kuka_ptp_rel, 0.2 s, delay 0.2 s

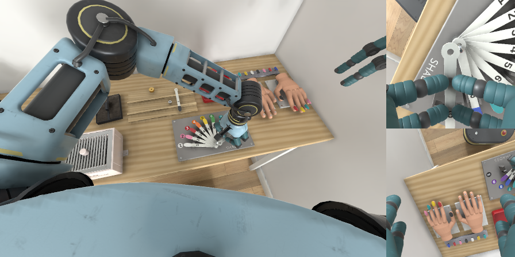R joints 3 132 11 108 -46 88 110, 385 -352 1163, 0 0 -100, 0 100 0, 112, tips 19 -66 131, 19 66 131, -19 66 131, -19 -66 131. L joints 101 -7 -114 91 -79 64 141, 350 -103 877, 0 0 -100, 67 75 0, 2, tips 19 9 109, 19 -10 109, -19 -9 109, -19 9 109. Torso joints 697. Base. Head 6 63. Camera 116 4 1377, 45 5 -89, 11 -99 0

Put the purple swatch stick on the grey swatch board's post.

L: PTP_REL {A1 -0.09, A2 0.34, A3 -0.17, A4 0.01, A5 -0.09, A6 -0.10, A7 -0.31}
L: GRIP(0.0)
